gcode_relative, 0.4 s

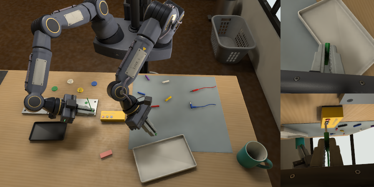R 607 -105 82, -22 84 -49, -97 -25 -1, 7. L 669 163 86, 31 62 -72, 94 -31 13, 8. Camera 1022 158 825, -58 -7 -81, -12 99 0

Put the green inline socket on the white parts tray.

T1 G91 G1 X0.2 Y0.4 Z0.0 A0.0 B0.0 C0.0 S0.0
T2 G91 G1 X39.0 Y39.4 Z-16.9 A-7.6 B7.9 C-0.5 S0.0
